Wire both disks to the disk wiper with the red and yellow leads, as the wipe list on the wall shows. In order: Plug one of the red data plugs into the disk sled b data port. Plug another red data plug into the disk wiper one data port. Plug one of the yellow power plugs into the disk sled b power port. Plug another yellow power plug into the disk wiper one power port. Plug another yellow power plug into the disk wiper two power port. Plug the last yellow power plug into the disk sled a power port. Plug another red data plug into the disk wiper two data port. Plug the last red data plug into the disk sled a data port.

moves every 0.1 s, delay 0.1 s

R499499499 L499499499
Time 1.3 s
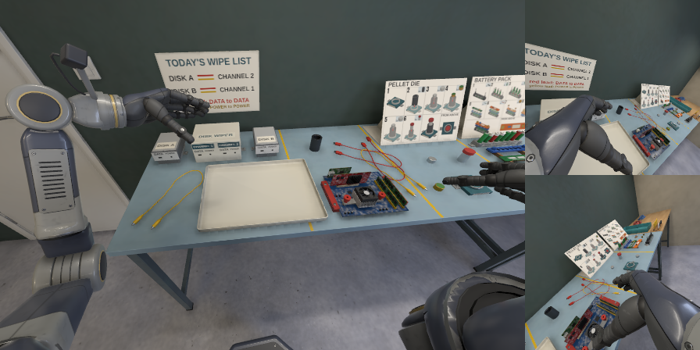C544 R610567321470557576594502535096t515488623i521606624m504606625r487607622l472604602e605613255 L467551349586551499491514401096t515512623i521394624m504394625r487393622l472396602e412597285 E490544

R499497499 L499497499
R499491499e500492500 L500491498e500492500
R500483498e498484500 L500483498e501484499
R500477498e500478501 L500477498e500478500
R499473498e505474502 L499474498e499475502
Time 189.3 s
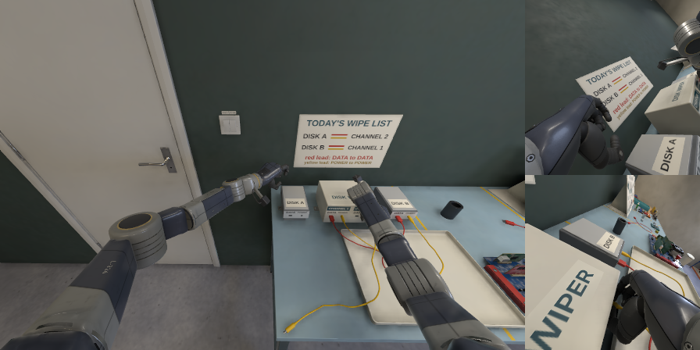C537 R615660381501598520600500494002t517534606i519558609m507545563r490543556l478542551e583605293 L523622404553571547447571453016t517475606i517431607m506457575r490460566l479461560e439586309 E500537

R499489494t500491501i499510499m500499505r500500503l500500502 L465493499
R499480493t501494501i499509499m500499506r500498506l501498505 L465495499500500500500
R499467487t501497499i499506499m500500506r500496505l500499503 L465497499
R496458481500498500500m499500506r500498505l501498505e514504488 L465498499
R488465475500492501500m499500505r500501503l500499504 L465500498
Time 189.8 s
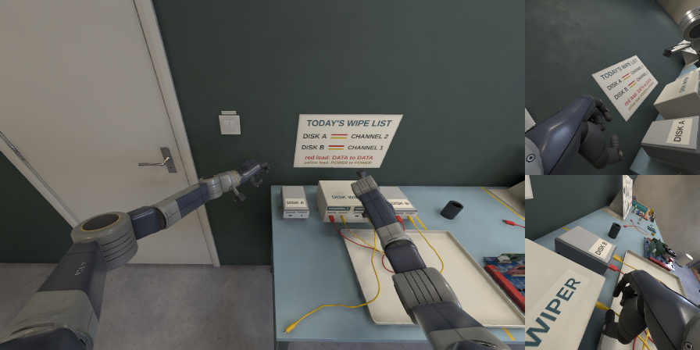C537 R614646375501598520600500495013t517527606i517567608m507544570r490540562l478540555e588608288 L502620405553571547447571453016t517475606i517431607m506457575r490460566l479461560e423583305 E500537

R480477472500486501500r500501503 L465502499
R476488472501483501500i500499500m500500502r500500502 L465504499
R474494474501482502500l500500501 L465506499
R474498475501481502500r500499501 L466507500
R475499476501482502500 L466507500
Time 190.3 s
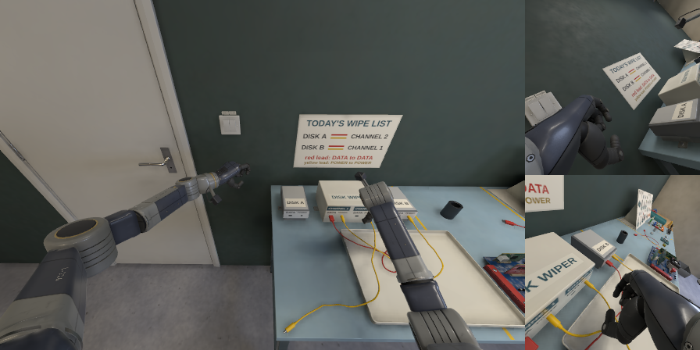C537 R603640363493598521597502522013t517527606i517567608m506543574r490541565l478539559e590618275 L485622405553571547447571453016t517475606i517431607m506457575r490460566l479461560e417583302 E500537

R475500476501482502500e497516473 L466506499
R475499476501482502500 L469506499
R475499476501482502500 L481503499
R475499477502482502500 L494501498
R476500477502482503500
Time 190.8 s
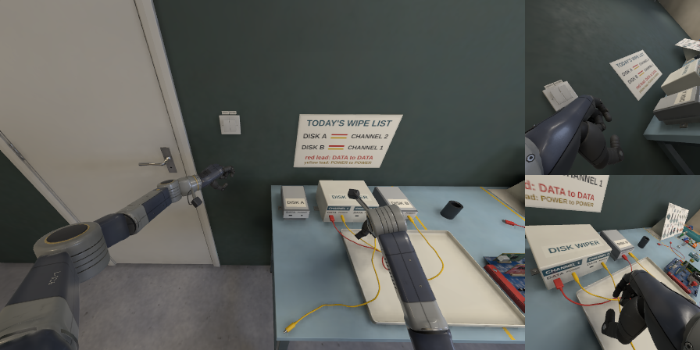C537 R589639350483597519584504554013t517527606i517567608m506543574r490540566l478539559e587627259 L470625406553570547447571453016t517475606i517431607m506457575r490460566l479461560e414584300 E500537

R476500477501482502500 L501499499
R475499477501482502500
R475500476501482502500
R475500476501482502500
R475499477501483502500
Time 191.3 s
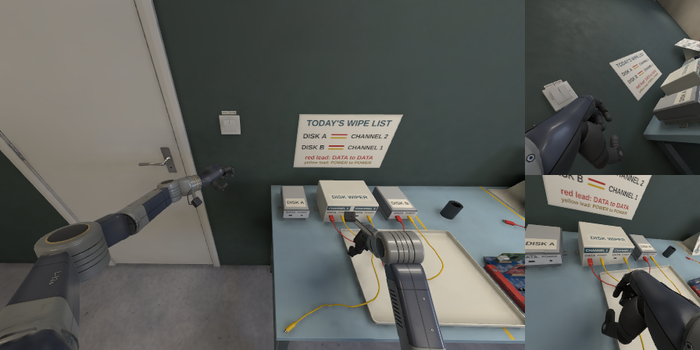C537 R574639337474595514560504580013t517527606i517567608m506543574r490540566l478539559e577634245 L470625406553571547447571453016t517475606i517431607m506457575r490460566l479461560e414584300 E500537

R475499477501483502500
R475500477501482502500
R476500477501482502500
R476499477502482502500
R475499477502482502500
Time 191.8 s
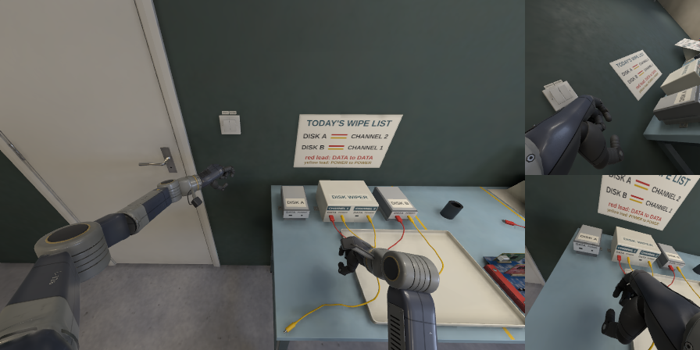C537 R560639325467594507530504595013t517527606i517567608m506543574r490540566l478539559e561637236 L470625406553571547447571453016t517475606i517431607m506457575r490460566l479461560e414584300 E500537

R475500477501482501500
R476502477501482501500
R477504477501482502500e472496494
R477506478500482502500e474495495 Le501496502
R477509480500482502500
